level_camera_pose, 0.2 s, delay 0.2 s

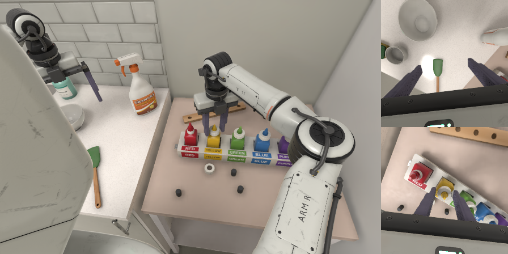R 54 559 465, 0 100 0, 96 0 28, 48. L -397 440 491, 0 100 0, 84 0 55, 128. Base. Camera 1538, -4 76 65, 100 6 0
R513640366500600500596500528048 L401610373500600500584500555128 B500500500

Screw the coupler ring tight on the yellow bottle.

R514640366500600500596500528023
